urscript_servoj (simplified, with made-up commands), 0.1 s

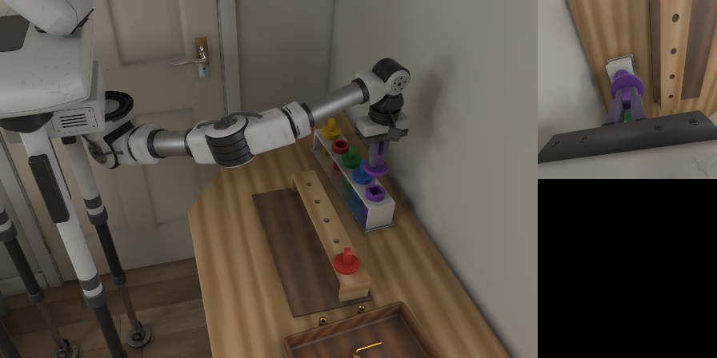R joints 46 107 -86 54 -78 103 -84, 853 -201 206, 0 0 -100, -100 -7 0, 11. Torso joints 589. Camera 378 -1072 943, 18 75 -64, 97 -24 -1
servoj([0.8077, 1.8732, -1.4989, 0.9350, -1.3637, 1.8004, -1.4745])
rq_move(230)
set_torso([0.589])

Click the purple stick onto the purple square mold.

servoj([0.7696, 1.8458, -1.5167, 0.9165, -1.3846, 1.7669, -1.4736])
rq_move(255)
